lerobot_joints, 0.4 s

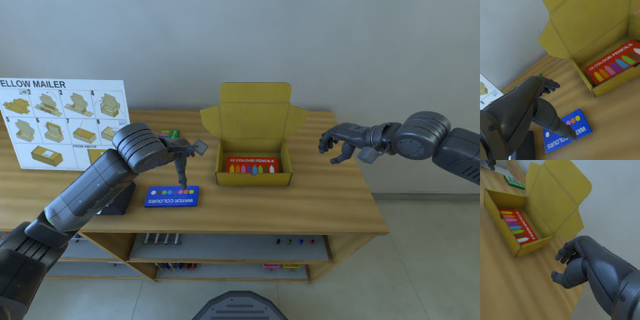R joints 74 72 -79 115 69 -42 20, 485 -258 138, 15 9 -98, 86 49 17, 26, tips 15 26 124, 21 67 125, 4 68 126, -12 68 121, -28 70 109. L joints 42 36 -40 123 31 -97 53, 453 151 114, 0 -7 -100, -100 0 0, 96, tips 15 12 123, 22 -105 124, 4 -107 125, -12 -107 122, -28 -101 104. Torso joints 303. Base. Head 0 47. Camera 88 -1 571, 66 0 -75, 0 -100 0
{"right_j1.pos": 74.4, "right_j2.pos": 71.6, "right_j3.pos": -78.8, "right_j4.pos": 114.5, "right_j5.pos": 68.6, "right_j6.pos": -41.8, "right_j7.pos": 19.7, "right_grip.pos": 27, "right_thumb_x.pos": 15.0, "right_thumb_y.pos": 26.5, "right_thumb_z.pos": 124.4, "right_index_x.pos": 21.3, "right_index_y.pos": 67.1, "right_index_z.pos": 125.3, "right_middle_x.pos": 3.8, "right_middle_y.pos": 67.7, "right_middle_z.pos": 125.7, "right_ring_x.pos": -12.2, "right_ring_y.pos": 67.6, "right_ring_z.pos": 121.2, "right_little_x.pos": -28.1, "right_little_y.pos": 69.7, "right_little_z.pos": 109.1, "left_j1.pos": 41.6, "left_j2.pos": 36.1, "left_j3.pos": -40.2, "left_j4.pos": 123.5, "left_j5.pos": 30.7, "left_j6.pos": -96.5, "left_j7.pos": 53.1, "left_grip.pos": 100, "left_thumb_x.pos": 15.3, "left_thumb_y.pos": 11.9, "left_thumb_z.pos": 123.1, "left_index_x.pos": 21.7, "left_index_y.pos": -105.4, "left_index_z.pos": 124.4, "left_middle_x.pos": 4.3, "left_middle_y.pos": -106.5, "left_middle_z.pos": 125.2, "left_ring_x.pos": -12.2, "left_ring_y.pos": -106.8, "left_ring_z.pos": 122.0, "left_little_x.pos": -27.5, "left_little_y.pos": -101.4, "left_little_z.pos": 103.8, "t1.pos": 302.5, "forward.pos": 0.0, "left.pos": 0.0, "turn_left.pos": 0.0, "pan.pos": 0.0, "tilt.pos": 47.0}

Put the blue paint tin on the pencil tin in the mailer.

{"right_j1.pos": 74.3, "right_j2.pos": 71.6, "right_j3.pos": -78.8, "right_j4.pos": 114.5, "right_j5.pos": 68.5, "right_j6.pos": -41.8, "right_j7.pos": 19.7, "right_grip.pos": 27, "right_thumb_x.pos": 14.5, "right_thumb_y.pos": 26.2, "right_thumb_z.pos": 123.6, "right_index_x.pos": 20.6, "right_index_y.pos": 67.0, "right_index_z.pos": 125.9, "right_middle_x.pos": 3.7, "right_middle_y.pos": 67.9, "right_middle_z.pos": 126.2, "right_ring_x.pos": -12.2, "right_ring_y.pos": 67.6, "right_ring_z.pos": 121.2, "right_little_x.pos": -28.0, "right_little_y.pos": 69.8, "right_little_z.pos": 109.1, "left_j1.pos": 30.5, "left_j2.pos": 48.9, "left_j3.pos": -34.4, "left_j4.pos": 127.6, "left_j5.pos": 33.8, "left_j6.pos": -86.2, "left_j7.pos": 52.3, "left_grip.pos": 100, "left_thumb_x.pos": 14.8, "left_thumb_y.pos": 11.8, "left_thumb_z.pos": 122.6, "left_index_x.pos": 21.6, "left_index_y.pos": -105.5, "left_index_z.pos": 124.4, "left_middle_x.pos": 4.3, "left_middle_y.pos": -106.3, "left_middle_z.pos": 125.2, "left_ring_x.pos": -12.1, "left_ring_y.pos": -106.8, "left_ring_z.pos": 122.1, "left_little_x.pos": -28.3, "left_little_y.pos": -104.4, "left_little_z.pos": 101.9, "t1.pos": 302.6, "forward.pos": 0.0, "left.pos": 0.0, "turn_left.pos": 0.0, "pan.pos": 0.0, "tilt.pos": 46.9}
